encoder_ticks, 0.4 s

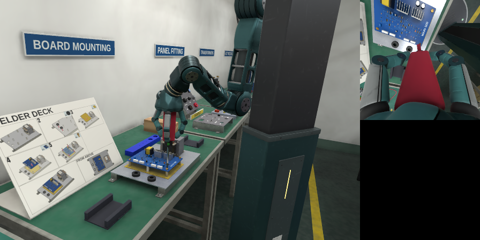R joints -100 -1 125 -41 -107 -127, 100 288 986, 2 -2 -100, -89 -46 -1, 39, tips 0 -31 151, 25 15 151, -20 12 150. Torso joints 802. Base. Camera -623 646 1270, 84 -47 -27, -47 -88 6
908,2041,3475,1580,831,607,39,0,-31,151,25,15,151,-20,12,150,802,0,0,2048

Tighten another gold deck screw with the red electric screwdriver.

911,2036,3461,1586,841,615,24,0,0,135,-12,-8,126,14,-8,125,801,0,0,2048
